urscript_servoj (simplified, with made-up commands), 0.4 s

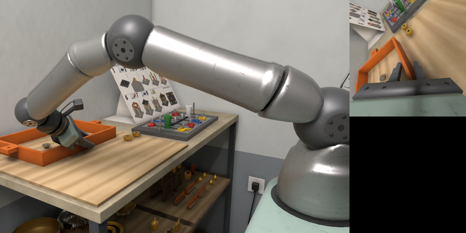R joints -20 65 -20 62 -38 70 -27, 701 -65 35, 0 -81 -59, -82 34 -47, 33. Torso joints 477. Base. Camera 52 559 328, 46 -86 -24, -88 -47 1
servoj([-0.3482, 1.1317, -0.3499, 1.0892, -0.6579, 1.2193, -0.4730])
rq_move(178)
set_torso([0.477])
set_base([0.000, 0.000, 0.0000])

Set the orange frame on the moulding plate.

servoj([-0.3486, 1.1377, -0.3502, 1.0873, -0.6581, 1.2175, -0.4688])
rq_move(198)
